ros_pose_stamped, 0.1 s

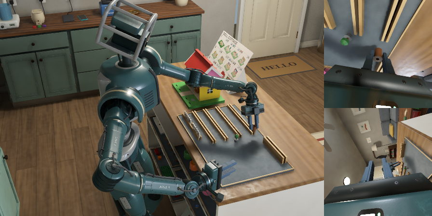R 489 -287 275, 74 68 -1, -1 0 -100, 24. L 618 268 77, 16 -30 -94, 89 45 1, 24. Base. Camera 415 -1360 1213, -15 83 -54, 99 16 -2
right_pose: {position: {x: 0.4892, y: -0.2867, z: 0.2746}, orientation: {x: -0.649, y: 0.288, z: -0.282, w: 0.645}}
right_gripper: {position: 0.0238}
left_pose: {position: {x: 0.6181, y: 0.2684, z: 0.0774}, orientation: {x: 0.516, y: 0.839, z: -0.087, w: 0.148}}
left_gripper: {position: 0.0242}
base: {forward: 0.0000, left: 0.0000, turn_left: 0.000}

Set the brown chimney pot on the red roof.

right_pose: {position: {x: 0.4891, y: -0.2867, z: 0.2747}, orientation: {x: -0.649, y: 0.288, z: -0.282, w: 0.645}}
left_pose: {position: {x: 0.6063, y: 0.2860, z: 0.1235}, orientation: {x: 0.505, y: 0.847, z: -0.087, w: 0.145}}
left_gripper: {position: 0.0000}
base: {forward: 0.0000, left: 0.0002, turn_left: 0.000}
